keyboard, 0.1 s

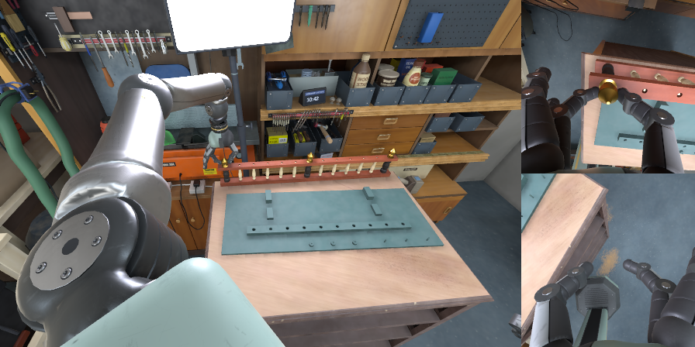R 492 487 83, 32 90 28, 66 0 -75, 40, tips 0 -30 145, 23 102 129, 0 28 147, -23 103 129. L -148 573 708, 0 100 0, 99 0 14, 19, tips 0 19 144, 23 -80 144, 0 -18 146, -23 -77 145. Base. Head 48 42. Camera 707, 0 67 74, 100 0 0

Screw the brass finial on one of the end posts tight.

L> d1 f1 w1 q7 x15
